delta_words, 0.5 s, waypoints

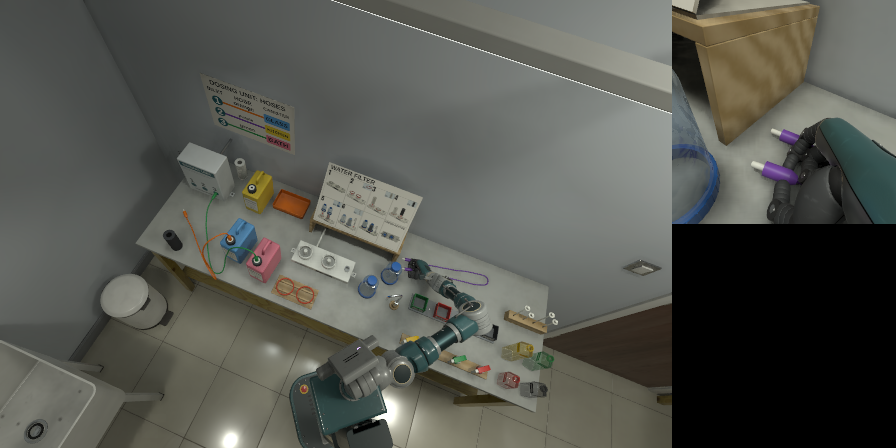R 510 1636 609, -49 87 9, 10 -4 99, 2, tips 19 35 105, 18 60 107, 7 44 66, -10 42 59, -22 40 53. Base. Camera 1631, 8 88 46, 100 -9 0

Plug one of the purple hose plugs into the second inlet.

R down 2 near 1 tipaway 0 close 2t502522487i505480486m500501497r500501498l500501498 B500500500
